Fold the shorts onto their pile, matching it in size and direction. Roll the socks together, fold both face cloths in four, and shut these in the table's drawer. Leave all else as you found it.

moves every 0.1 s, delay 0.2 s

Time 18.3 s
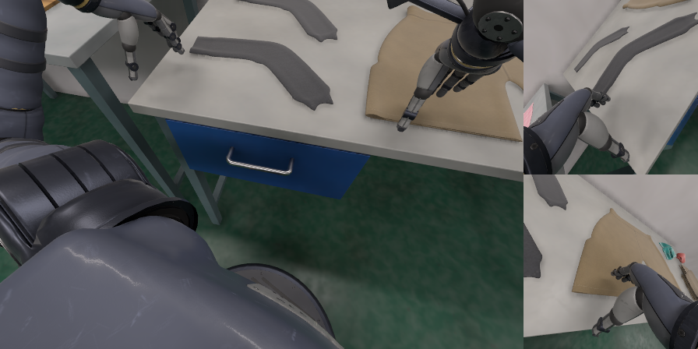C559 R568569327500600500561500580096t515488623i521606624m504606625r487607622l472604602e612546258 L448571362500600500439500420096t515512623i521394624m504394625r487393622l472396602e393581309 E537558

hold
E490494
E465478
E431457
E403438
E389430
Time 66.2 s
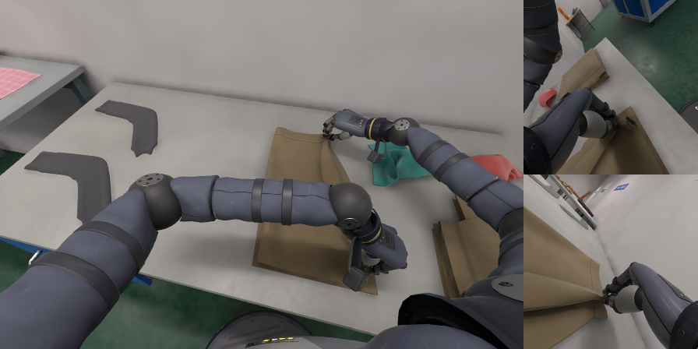C552 R555629391468585542425450543000t515540625i522553626m504549627r488547622l472549610e617591288 L560629286500600500403500522000t514456623i522449626m505455624r488453622l472451609e458585300 E488552

R500503499 L501504499
hold
hold
hold
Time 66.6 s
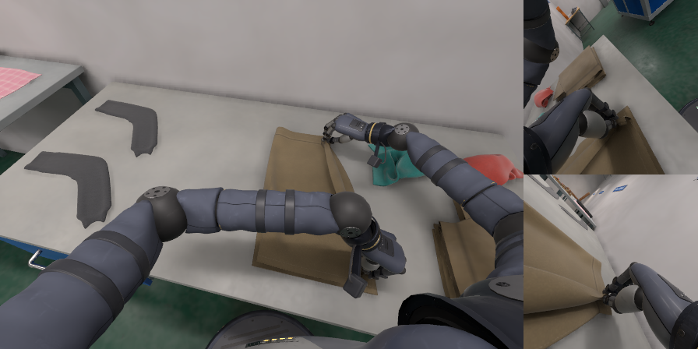C552 R556631390466584542426449543000t515540625i522553626m504549627r488547622l472549610e616593287 L561633286500600501403500522000t514456623i522449626m505455624r488453622l472451609e459589298 E488552

Rt502522491i497487495m500493496r500501500l500502500 Lt507463477i496526487m501508495r500499500l500499500
Rt501508496i498499498m499504498r499509501l497509501 Lt504482490i498509496m499494500r499491501l498492501
Rt500487499i499517501m499522501r499521502l498524501 Lt501511500i499487500m498477501r499479502l498480501
Rt501477500i500522499m500524499r500530501l500525500 Lt501528502i499477501m500469502r500470501l500474500
Rt501475501i500520499m501517499r501521499 Lt502531502i500473498m499474502r501479499
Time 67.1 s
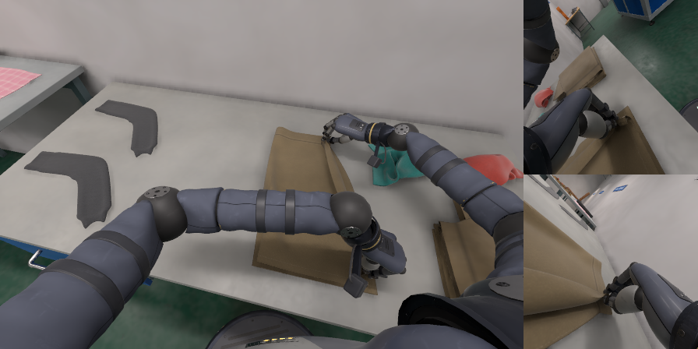C552 R556631390466584542426449543000t514540624i521555627m503553626r487553623l471554610e616593288 L561633286500600501403500522000t513456623i521449626m503453623r487448622l471446610e459589298 E488552

Rt500486500i500511498m501510498r501510498l502508499 Lt501521501i500482498m502486500r501490498
Rt500496500l501505499 Lt500506500i500494499m502496500l501495499
Ri500501500m500503500 Lt500499500
Lm500501500
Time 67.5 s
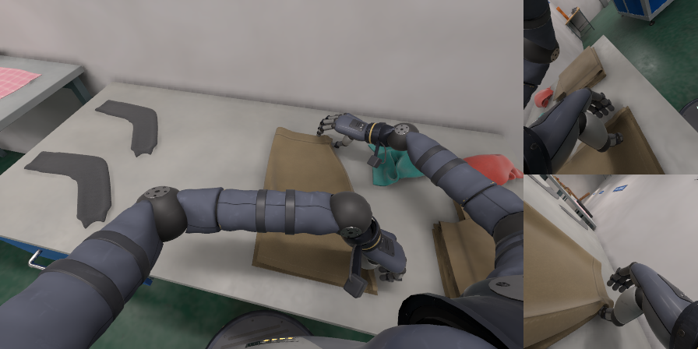C552 R556631390466584542426449543045t515516624i521576625m504575625r488577622l472577610e616593288 L561633286500600501403500522048t515485625i521422625m503423625r488423622l471423610e459589298 E488552

Li500501500
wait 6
R504496499 L500495499
R509491498 L500489499
R514485496 L500483500499501500500
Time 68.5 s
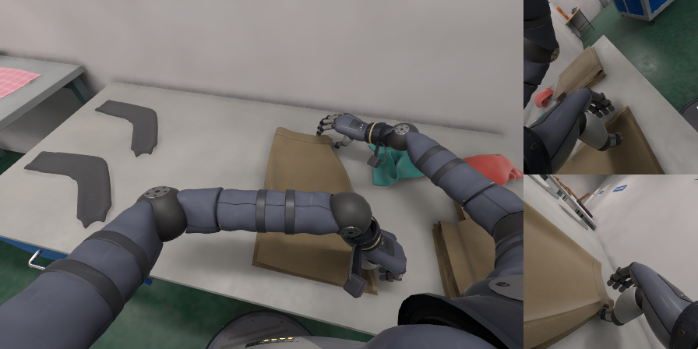C552 R556631390466584542426449543045t515516625i521577625m504577625r488577622l472580609e616593288 L561633286500600501403500522045t515483625i521423625m504423625r488423622l472421609e459589298 E488552

R517480495499500499500 L500479500
R516477494499500496500 L498477501500499500500
R513476493499500493500 L495477502
R510476491498500492500 L491479504500499500500
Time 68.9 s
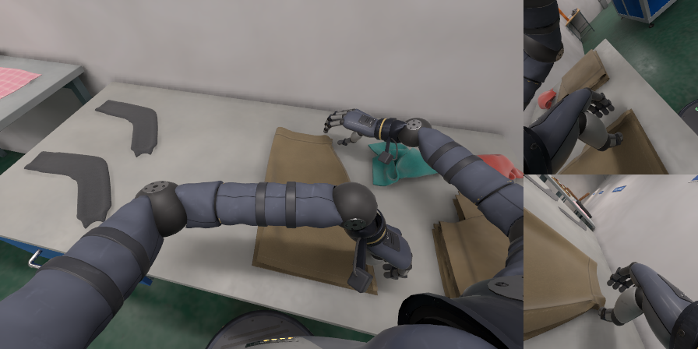C552 R562625389467585541426449544045t515517625i521577625m504577625r488577622l472580609e620589285 L561626286500600500403500523045t515483625i521423625m504423625r488423622l472421609e460586299 E488552

R508476488498500493500 L488481505500499500500e490483508
R506475487498500493500 L486482507500498500500e486475511
R504477487498500493500 L485483508e485474510
R503481489499500495500 L488487506e487479507
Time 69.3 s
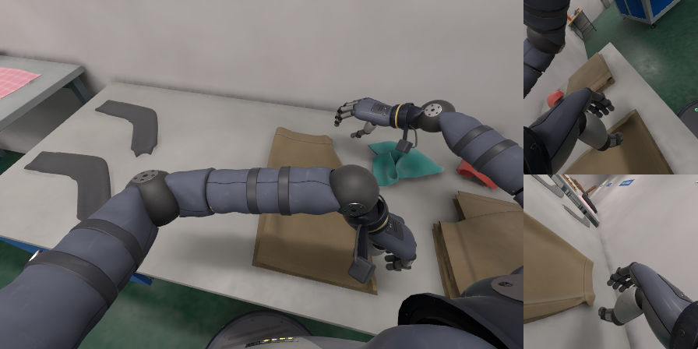C552 R567616385475588540421458545045t515517625i521577625m504577625r488577622l472580609e626578283 L558617287500600500402500521045t515483625i521423625m504423625r488423622l472421609e456581302 E488552

R501488492499500497500 L491492505e490484505
R500495496499500498500 L495497502e496493502
R500498499
hold
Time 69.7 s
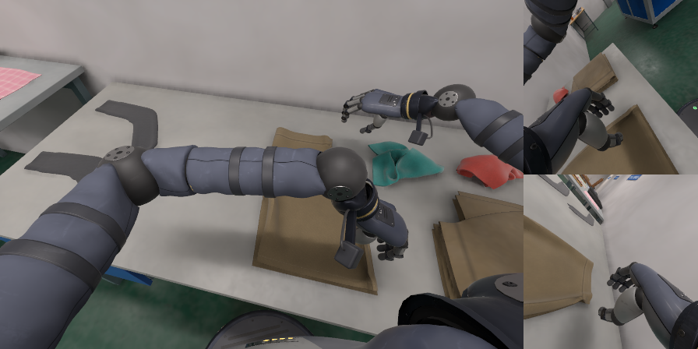C552 R569607380484591538418466546045t515517625i521577625m504577625r488577622l472580609e630570281 L552611290500600500402500520045t515483625i521423625m504423625r488423622l472421609e451571306 E488552

L500500500
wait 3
R499499500
hold
hold
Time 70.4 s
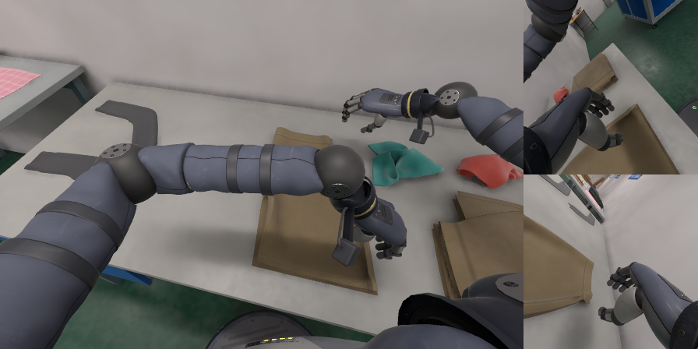C552 R569606379484591538418467546045t515517625i521577625m504577625r488577622l472580609e630569280 L552610290500600500402500520045t515483625i521423625m504423625r488423622l472421609e450571305 E488552

hold
R500498500 L500498500
R500493500e500491500 L500492500e501492500
R500484500e500482500 L500484500e501483500
R500477500e500477500 L500478499500499500500e500478500
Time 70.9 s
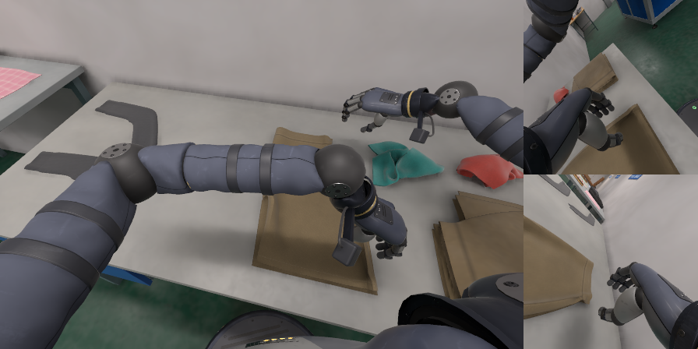C552 R569606379484591537417467546045t515517625i521577625m504577625r488577622l472580609e630569281 L552610290500600500402500520045t515483625i521423625m504423625r488423622l472421609e450571305 E488552

R499474499e500476500 L499474499e501476501
R500474500e500478500 L499474500e501476501
R500477500e500479500 L500477500e501478500
R500480500e500479500 L500479500e501479500
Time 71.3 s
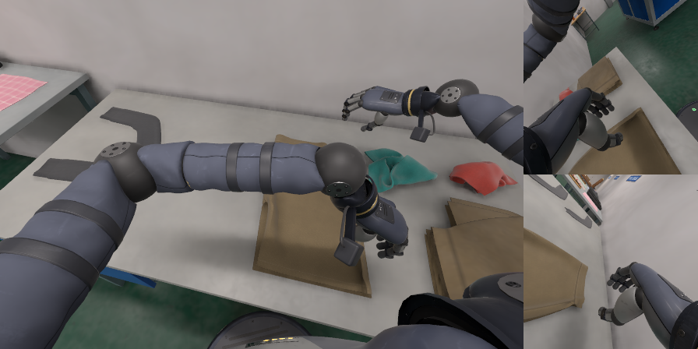C552 R569605380484591538417467546045t515517625i521577625m504577625r488577622l472580609e630568281 L552609290500600500402500519045t515483625i521423625m504423625r488423622l472421609e450570306 E488552

R500481500e500480500 L500481500e500480500
R500480500e500480500 L500481500e500480500
R499481499e500480500 L499482500e500481500
R499487499e500482500 L499487500e500484499
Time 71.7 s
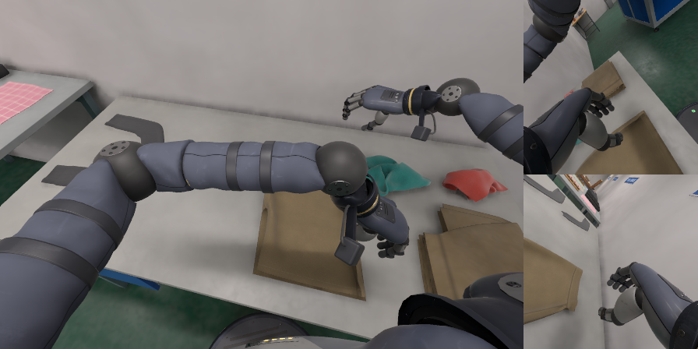C552 R569605380484591538417467546045t515517625i521577625m504577625r488577622l472580609e630568281 L552609290500600500402500519045t515483625i521423625m504423625r488423622l472421609e450570306 E488552

R500494500 L500494500
hold
L500500500
hold
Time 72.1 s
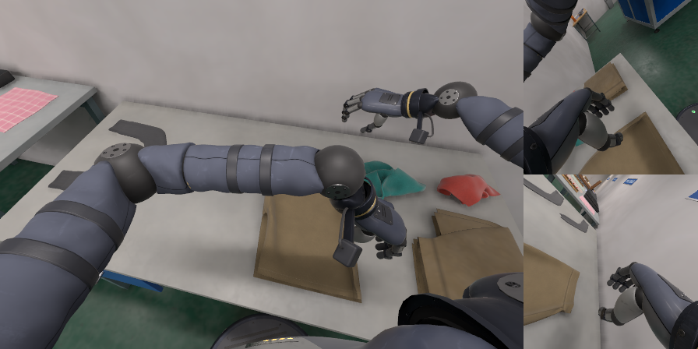C552 R569606380484591538418467546045t515517625i521577625m504577625r488577622l472580609e630569281 L552610291500600500402500519045t515483625i521423625m504423625r488423622l472421609e450571306 E488552

hold
R501500494499502500500t500496500i500504500m500504500r500504500l500504500 L491500504500497500500t500504500i500496500m500496500r500496500l501496500
R503501489496504499500t500493500i500508500m500507500r500508500l500507500 L482501510500494500500t500507500i500493500m500492500r500492500l501492500
R504503482494506499500i500507500 L472502517500490500500m500493500
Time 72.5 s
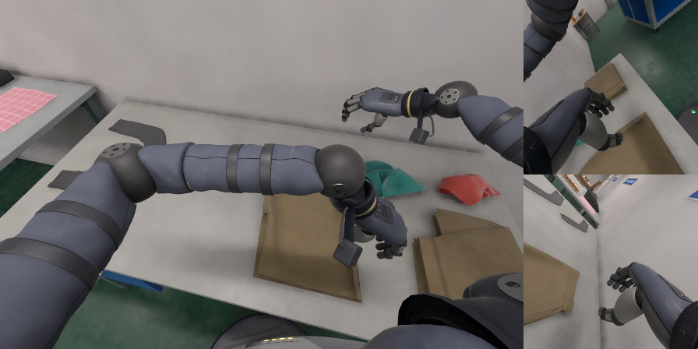C552 R569606379484591537418467546046t515516625i521577625m504577625r488577622l472580609e630569281 L552610291500600500402500519045t515483625i521423625m504423625r488423622l472420609e450571306 E488552

R504505478493508499500 L465504522500486500500l500497500
R504507475491509498500 L462506523500484500500
R504508475491510498500 L463508523500484500500
R503511475491510499500 L466510524500484501500
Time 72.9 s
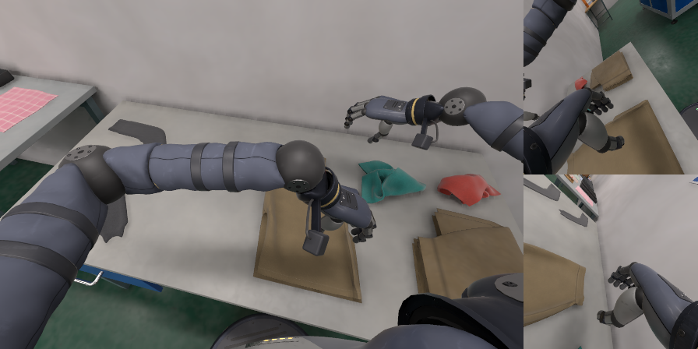C552 R571608371489595530423473558059t515510625i521584625m504584625r488585622l472587609e633562276 L539612299500600500400500501059t515490625i521416625m504416625r488415622l473413609e438571305 E488552

R502512476490510499500 L468512524500483501500
R501514476490510498500 L472513524500483500500
R499515476490510498500 L475514524500483500500
R498515477490510499500 L479514522500484500500
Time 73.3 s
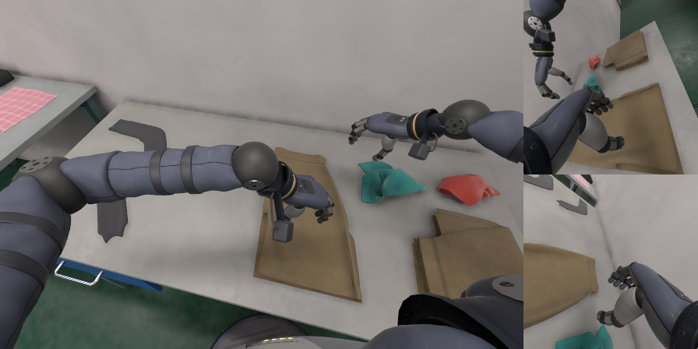C552 R573613359495598517432484572059t515510625i521584625m504584625r488585622l472587609e635554271 L523617310500600500403500475059t515490625i521416625m504416625r488415622l473413609e422574301 E488552

R497517477491511499500 L483514522500484500500
R496518477493512499500 L488516521500483500500
R495518477495513499500 L492517520501483500500
R493522477498515500500 L493519520501483500500e502509497
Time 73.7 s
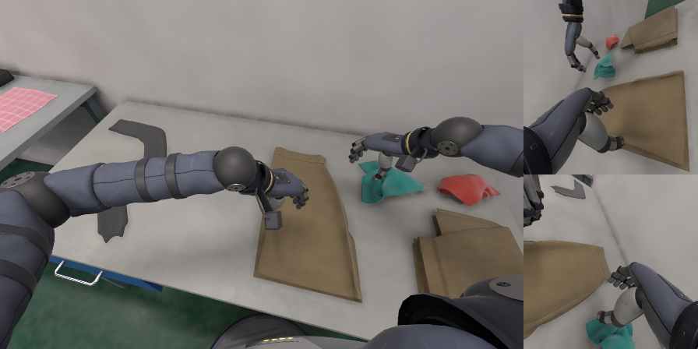C552 R572620350499600505443495582059t515510625i521584625m504584625r488585622l472587609e636551269 L516622319500600499411500454059t515490625i521416625m504416625r488415622l473413609e414578297 E488552

R492524478500517500500 L494521520501483500500e505511497
R490527478500517500500 L496524520501484500500
R489529480501517500500 L497527520501484500500
R488531480501517500500 L499529520501483500500
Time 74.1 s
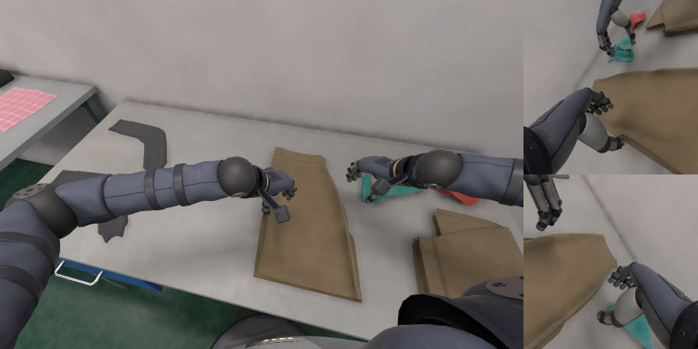C552 R569631338500600501466499594059t515510625i521584625m504584625r488585622l472587609e636551268 L512632329501600500428501430059t515490625i521416625m504416625r488415622l473413609e415583295 E488552

R487531481501516501500 L500528518501483499500
R489525485501513501500 L501522514501487499500
R492517490501509500500 L501516510501492500500
R496509495 L501508505501496500500
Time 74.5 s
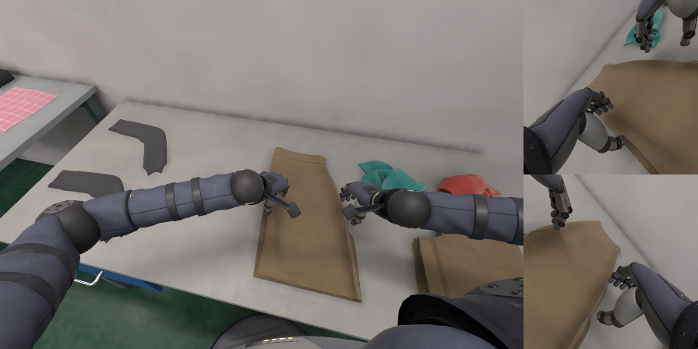C552 R563645329499600502490498600059t515510625i521584625m504584625r488585622l472587609e634563271 L512645337501600501448502415059t515490625i521416625m504416625r488415622l473413609e420592293 E488552

R499503498500501500500
hold
hold
hold
hold
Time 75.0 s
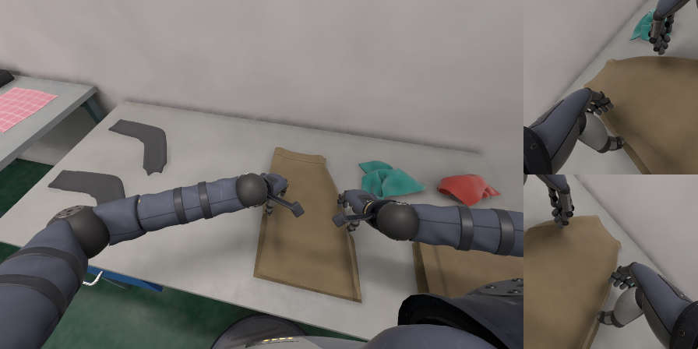C552 R562648328500600503496497600059t515510625i521584625m504584625r488585622l472587609e633570272 L512648339501600502453503412059t515490625i521416625m504416625r488415622l473413609e422595292 E488552

hold
R501500500
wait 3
R499504500 L500504500
R498508501 L500509500
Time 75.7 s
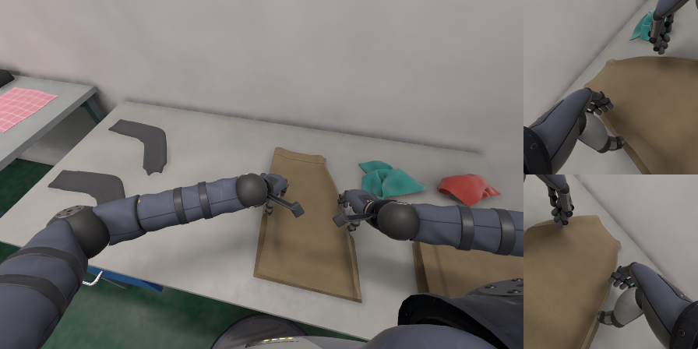C552 R562648328500600503496497600059t515510625i521584625m504584625r488585622l472587609e633570272 L512648339501600502452503412059t515490625i521416625m504416625r488415622l473413609e422595292 E488552

R497513501 L501514500
R497517501 L501517501500499500500
R497518501499500499500 L501518500e504505498
R496516501 L501517500
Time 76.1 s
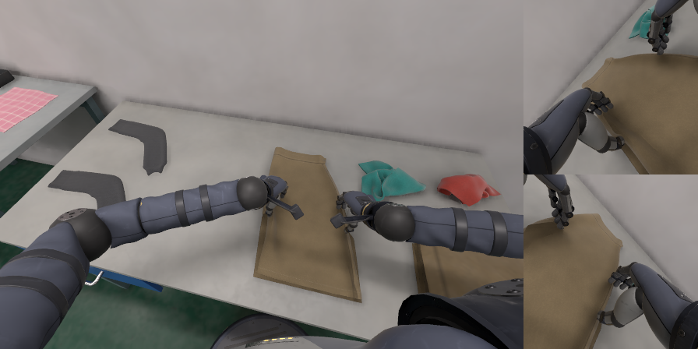C552 R562650328500600503496497600059t515510625i521584625m504584625r488585622l472587609e632573273 L512650339501600502452503412059t515490625i521416625m504416625r488415622l473413609e423597291 E488552

R497513501 L500513500
R498509500 L500510500
R499504500 L500505500
hold
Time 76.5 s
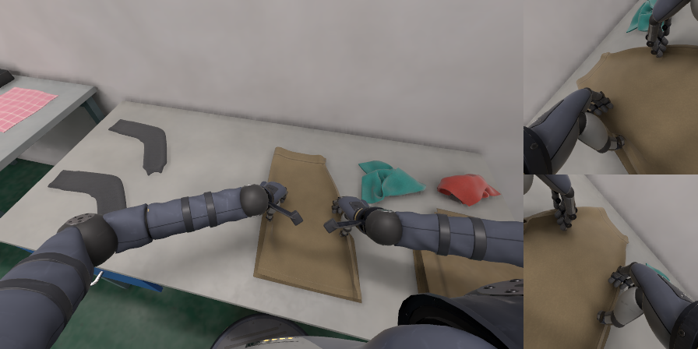C552 R560658328500600502496498600059t515510625i521584625m504584625r488585622l472587609e630579273 L513658339501600502453502412059t515490625i521416625m504416625r488415622l473413609e425599290 E488552

Lt500501500
hold
R500501500
R500502500 L499501500
R500503500r500500499 L500502500
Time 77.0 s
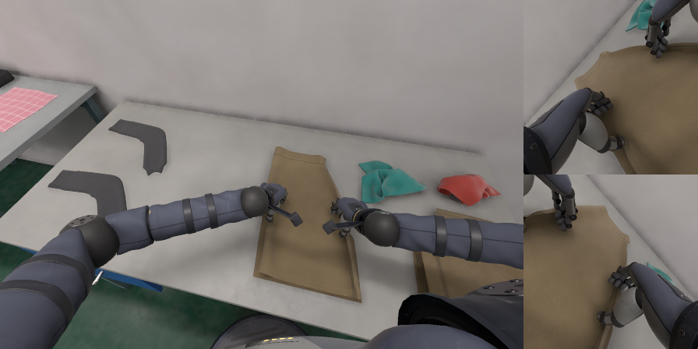C552 R560660329500600502496498600059t515510625i521584625m504584625r488585622l472587609e630580273 L513660340501600502453502412060t515491625i521416625m504416625r488415622l473413609e425600290 E488552

R500503500 L500503500
R499503500
Lt500500499
R500502500r500500501 L500501500
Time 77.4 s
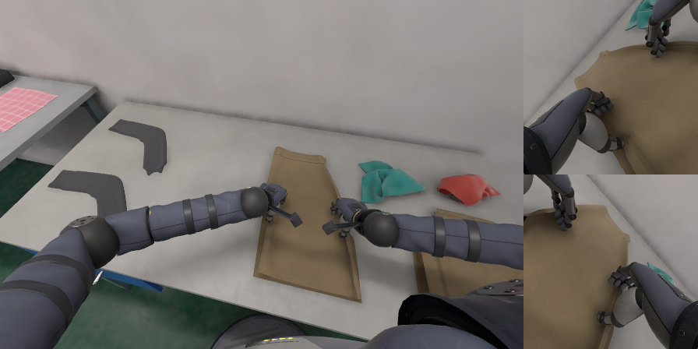C552 R560661329501600502496498600060t515509625i521584625m504584625r488585621l472587609e629580273 L513660340501600502453502412060t515491625i521416625m504416625r488415622l473413609e425600289 E488552

L500502500
Rm500501500 Lt500499500
R500503500
L500502500
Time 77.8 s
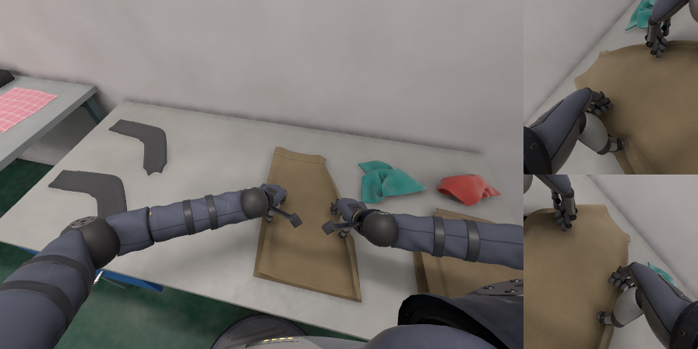C552 R560661329500600502496498600060t515509625i521584625m504584625r488585622l472587609e629581273 L513661340501600502453503412060t515491624i521416625m504416625r488415622l473413609e425600289 E488552

Lt500499501
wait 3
Rt500504500i500496500m500496500r500496500l500496500 Lt500496500i500504500m500504500r500504500l500504500
Ri500495500m500495500r500495500l500495500 L500502501i500505500m500505500r500505500l500505500
Rt500505500i500495500m500495500r500495500l500495500 L500503501t500496500i500505500m500505500r500505500l500504500
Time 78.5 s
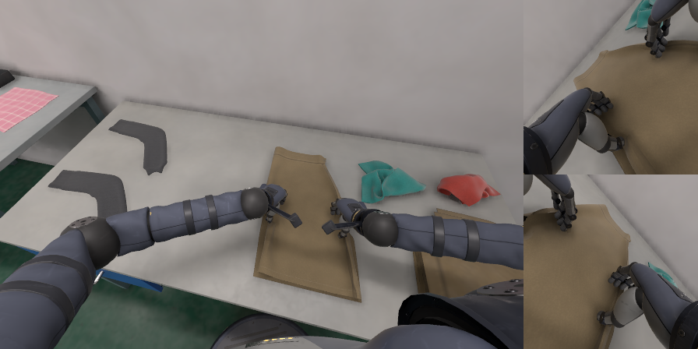C552 R560661329500600502496498600060t515509624i521584625m504584625r488585622l472587609e629581274 L513661340501600502453503412060t515491625i521416625m504415625r488415622l473413609e425601289 E488552

Ri500495500m500495500r500495500l500495500 Lt500495500i500505500m500505500r500505500l500504500
Ri500495500m500495500r500495500l500495500 Li500505500m500505500r500505500l500505500
R500504500t501505500i500495500m500495500r500495500l500495500 Li500505500m500505500r500505500
Ri500495500m500495500r500495500l500495500 L500504500t500495500i500505500m500505500r500505500l500504500
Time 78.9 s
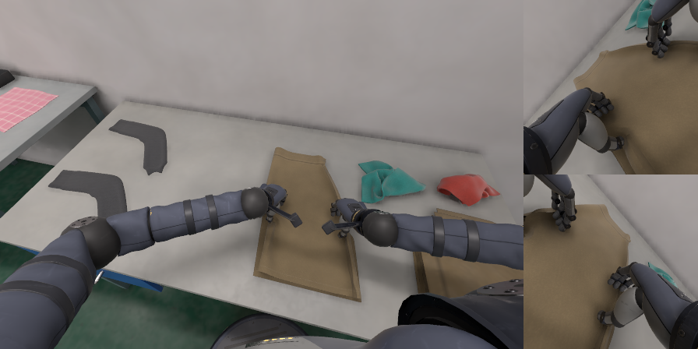C552 R560661329500600502496498600055t515510624i521580625m504580625r488580622l472581609e629581274 L513661340501600502453503412055t515490625i521420625m504420625r488420622l473418609e425601290 E488552

Rt501505500i500495500m500495500r500494500l500495500 Li500505500m500505500r500505500l500505500
Rt501506500i500495500m500495500r500494500l500495500 Lt501495500i500505500m500505500r500506500
R501503501i500495500m500495500r500494500l500495500 Lt501494500i500505500m500506500r500506500l500505500
Rt501506500i500495500m500495500r500494500l501495500 L499503501t501494500i500505500m500506500r500506500l500505500
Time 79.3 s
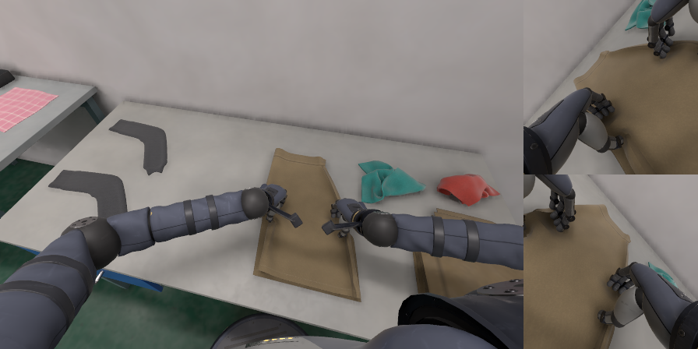C552 R560661329500600502496498600048t514511624i521575625m504574625r488573622l472574609e629581274 L513661340501600502453503412048t514488625i521426625m504425626r488426622l473424609e426601290 E488552

Rt501507500i500494500m500495500r500494500l501495500 Lt501494500i500505500m500506500r500506500l500505500
Ri500494500m500495500r500494500l500495500 Lt501493500i500506500m500506500r500506500l500505500
Rt500507500i500493500m500495500r500494500l500495500 Lt501493500i500506500m500506500r500506500l500505500
R501504500500501500500t500507500i500493500m500494500r500494500l500495500 Lt500493500i500506500m500507500r500506500l500505500
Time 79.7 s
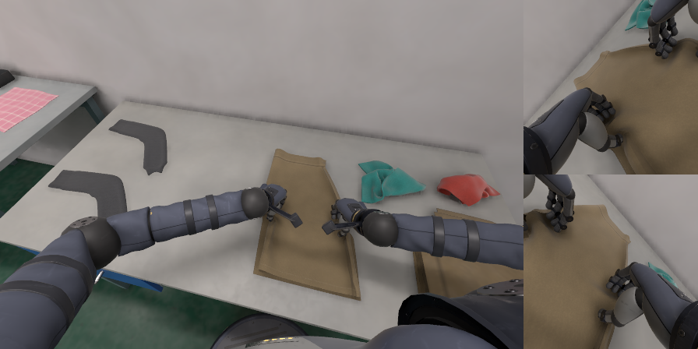C552 R560661329500600502496498600040t515514624i521569626m504568626r488565622l473567609e629581274 L513661340501600502453503412039t514485625i521432626m504431626r488434622l472431609e426601290 E488552

Rt500508500i500492500m500494500r500494500l500495500 Lt500492499i500507499m500507499r500506499l500505500
Rt501508499i500492499m500494499r500494499l500495500 L499505501t500492499i500507499m500507499r500506499l500505500
Rt501509500i500491499m500494500r500494499l500495500 Lt500492500i500506500m500507500r500506500l500505500
R501504500t501508500i500492499m500494500r500494500l500494500 L498504500i500505500m500506500r500505500l500506500
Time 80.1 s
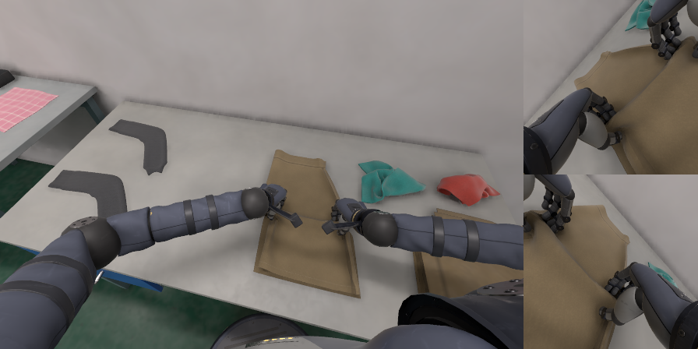C552 R560661329500600502496498600031t514518625i521563626m504563626r488558622l472562609e629581274 L513661340501600502453503412028t515480625i521437626m504437626r488440622l472437609e426601290 E488552

Rt500507500i499492499m500495500r500495500l500494500 Lt501493500i500506500m500506500r500505500l500506500
Rt500509499i499492499m500494499r500495500l500494500 Lt501490499i500507499m500507499r500506500l500506500
R502503500t500505499i499492498m500494499l500495500 Lt500490499i500508499m500507499r500506500l500506500
Ri500492498m500494499 Lt500496499i500508498m500507499
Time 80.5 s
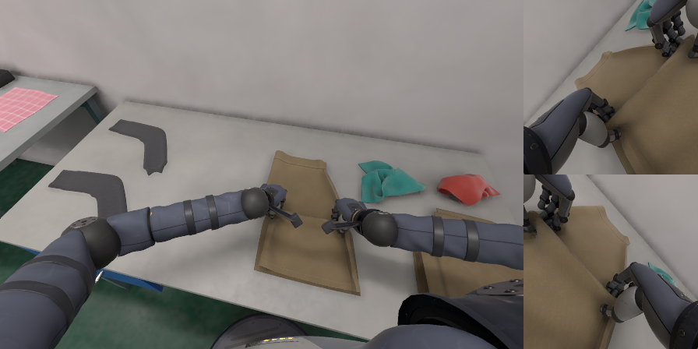C552 R560661329500600502497498600018t515523625i522555626m504556626r487550622l472554609e629581274 L513661340502600503453503412017t515476625i521443626m504444626r488447622l472444609e425601290 E488552

Ri500496499m500494500 Lt500494499m500505499l501503500
Rm500494499 Lt500489498i499505498m500503498
Rt500509499i499496499m500498499 Lt501484497i499506498m500503498
Rt501514498i499493498m500497498 Lt501483496i499507498
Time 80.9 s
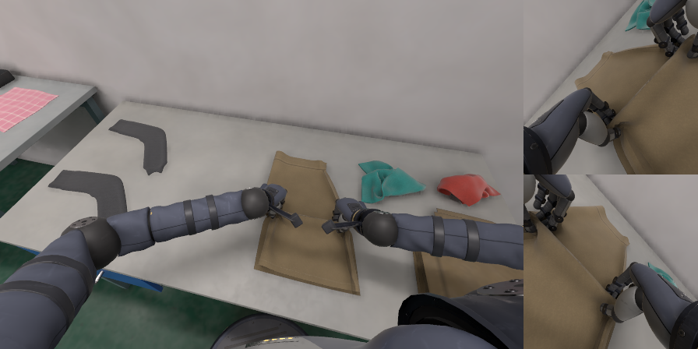C552 R560660329500600502497498600013t515524625i522551626m504552627r487547622l472549609e629581274 L513661340502600503453503412009t515474625i522449626m504450626r487453622l472451610e425601289 E488552

Rt501517497i499491497 Lt501484496
Rm500495498 Li498508497m501504498
Rt501516497 Lm501505498
Rt501515496i499492497 Lt501485496
Rt501516496i499491497m501495498
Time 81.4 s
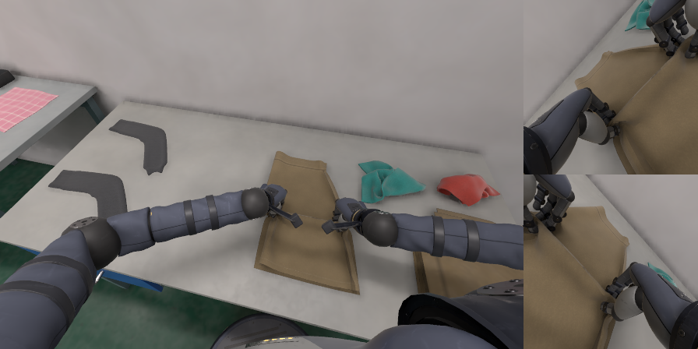C552 R560660329500600502497498600008t515527625i521550626m504551626r487547622l472549609e629581274 L513661340502600502453503412005t515469625i521449626m504449626r487453622l473451610e426601290 E488552

hold
Rt501520494i498488495m501493497 Lt501480494i500510496m500506497
Rt503535486i497482491m501489494 Lt503467486i499518492m501510495
Rt506548475i496475486m501486492 Lt506454475i497526486m501514492
Ri496475486m500486492 Lt506454474
Li497526486
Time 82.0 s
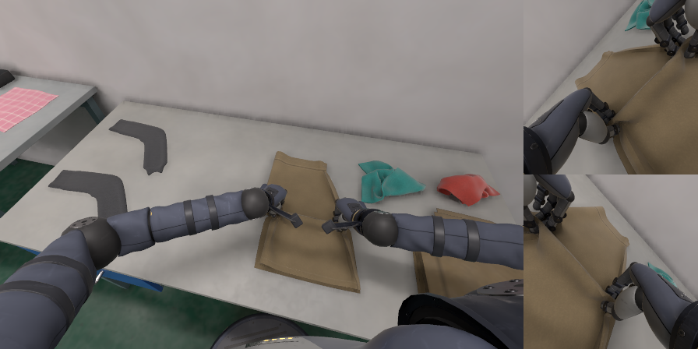C552 R560660329500600502497498600005t516530625i521549625m506549626r487547622l472549609e629581274 L513661340502600502453503412003t516467625i521450626m505450626r487453622l473451610e426601290 E488552

Rt505546475 Lt506454474i497527486m501515492
R502505500m501485492
Rt505547475 Li496527485
Lt506453473i497527485m503515492
